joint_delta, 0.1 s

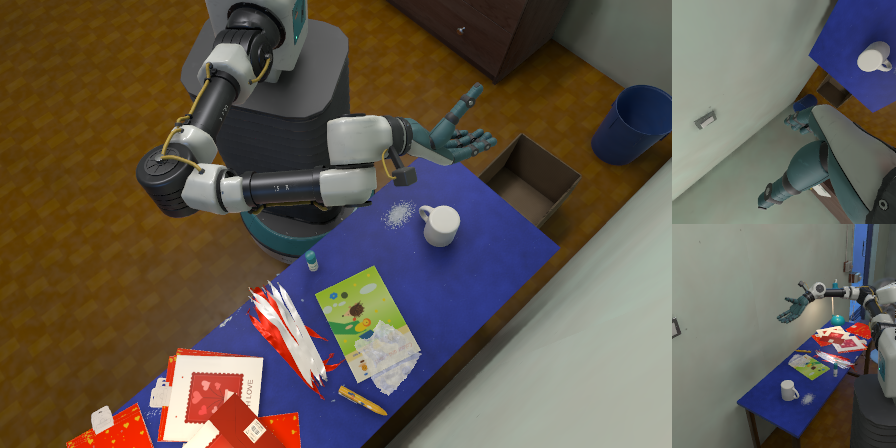R joints 17 101 105 -45 35 -55, 511 -295 567, 67 71 23, 40 -8 -91, 96, tips 15 -12 123, 21 106 124, 4 106 125, -13 107 122, -28 104 102. Torso joints 279. Camera 440 -782 1205, -15 36 -92, 96 28 -5

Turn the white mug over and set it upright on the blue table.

R501496501499497499500
